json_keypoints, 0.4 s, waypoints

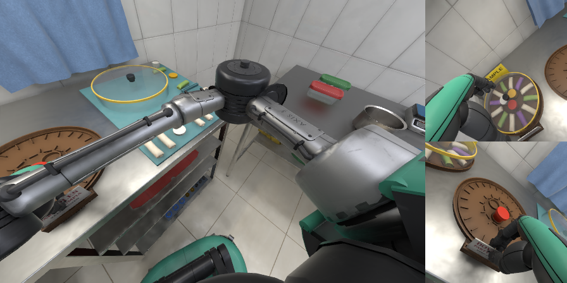R 372 180 52, 6 4 -100, 89 45 7, 0, tips 14 41 124, 23 51 126, 5 53 125, -10 43 56, -22 42 51. L 337 480 299, 0 1 -100, -94 -33 0, 96, tips 15 12 123, 21 -106 124, 4 -106 125, -13 -107 122, -28 -104 102. Base. Head -26 38. Camera 181 -38 386, 53 -34 -78, -43 -90 11
{"right": {"points": [364.8, 175.3, 172.0, 363.5, 175.4, 51.6, 381.3, 184.3, 53.1], "thumb": [14.5, 41.3, 123.6], "index": [23.5, 51.5, 125.8], "middle": [5.5, 52.5, 124.7], "ring": [-10.0, 43.1, 55.7], "little": [-21.8, 41.5, 50.9]}, "left": {"points": [337.1, 479.3, 418.7, 282.5, 460.5, 298.6, 391.8, 499.3, 298.9], "thumb": [15.1, 12.0, 123.1], "index": [21.1, -105.7, 124.2], "middle": [4.0, -106.2, 125.3], "ring": [-12.5, -106.9, 121.5], "little": [-28.1, -104.4, 102.2]}, "base": [0.0, 0.0, 0.000], "head": [-0.454, 0.672]}

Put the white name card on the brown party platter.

{"right": {"points": [365.7, 174.4, 168.5, 363.9, 175.1, 48.1, 381.8, 184.0, 49.5], "thumb": [19.7, 77.1, 102.8], "index": [18.1, 31.0, 115.6], "middle": [4.2, 36.4, 114.6], "ring": [-10.1, 43.3, 55.6], "little": [-21.4, 41.5, 50.9]}, "left": {"points": [337.0, 479.4, 418.7, 282.5, 460.6, 298.6, 391.8, 499.5, 298.9]}, "base": [-0.1, 0.0, 0.000]}
